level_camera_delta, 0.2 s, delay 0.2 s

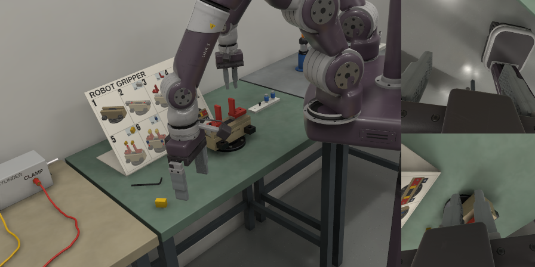R 42 601 1463, -1 100 -1, 100 1 6, 19. L -84 557 810, 0 100 0, 43 0 90, 94. Base. Camera 764, -6 47 88, 99 12 0

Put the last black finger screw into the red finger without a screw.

R571532575501462500500 L500500500500500500500 B500500500
